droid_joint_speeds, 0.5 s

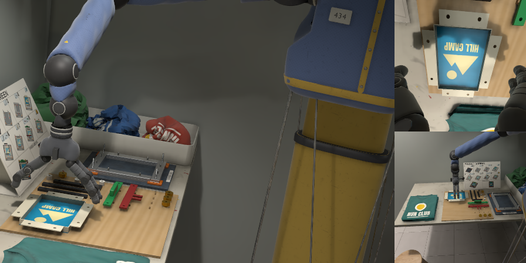R joints 56 72 -84 88 -63 -9 -5, 615 -671 74, 0 0 -100, -31 95 0, 152, tips 0 -118 157, 15 119 160, -15 118 160. Torso joints 945. Camera 2032 233 803, -90 -33 -28, -38 91 15

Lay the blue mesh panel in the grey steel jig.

[-0.06, -0.07, -0.05, -0.10, 0.12, 0.00, -0.04, 0.00, 0.000, 0.006, 0.004, 0.000, -0.005, 0.002, 0.000, -0.006, 0.001, 0.001]
